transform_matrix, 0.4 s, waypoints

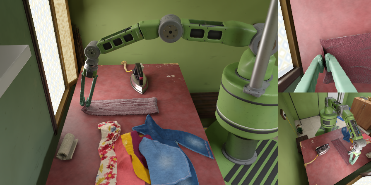R 751 526 821, 18 17 -97, -69 -69 -24, 3. Camera -276 1202 1638, 57 -62 -54, -74 -67 -1
matrix: 0.705 -0.687 0.177 0.751 -0.709 -0.685 0.166 0.526 0.007 -0.242 -0.970 0.821; gripper: 0.003

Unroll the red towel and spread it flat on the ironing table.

matrix: 0.706 -0.684 0.185 0.751 -0.708 -0.684 0.174 0.528 0.008 -0.254 -0.967 0.821; gripper: 0.001
